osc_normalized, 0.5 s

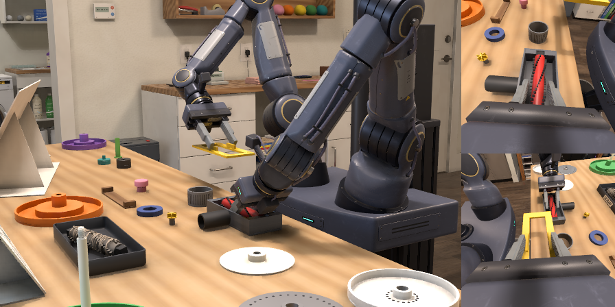R 306 -121 936, 0 81 -58, 100 1 0, 53. L 374 98 825, 1 -76 -65, -100 -1 0, 39. Base. Camera 1005 1186 1188, -48 -86 -19, -87 49 -1

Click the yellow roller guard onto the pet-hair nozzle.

[0.000, 0.000, 0.000, 0.000, 0.000, 0.000, 0.22, 0.004, 0.040, 0.245, -0.006, -0.001, 0.000, 0.30, 0.000, 0.000, 0.000]
